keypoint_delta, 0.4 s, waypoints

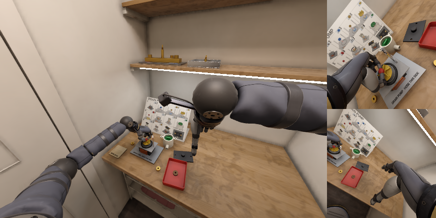R 114 270 283, 0 100 0, 38 0 93, 96, tips 15 -12 123, 21 106 124, 4 106 125, -13 107 122, -28 104 102. L -119 552 559, 0 100 0, -73 0 -69, 5, tips 18 -32 106, 18 -60 108, 6 -45 65, -10 -42 58, -22 -41 52. Base. Camera 653, 0 48 88, 100 0 0

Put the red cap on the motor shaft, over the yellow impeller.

R500500500500500500500500500t500500500 L500500500503501503496501497i500500500m500500500r500499500l500500500 B500500500
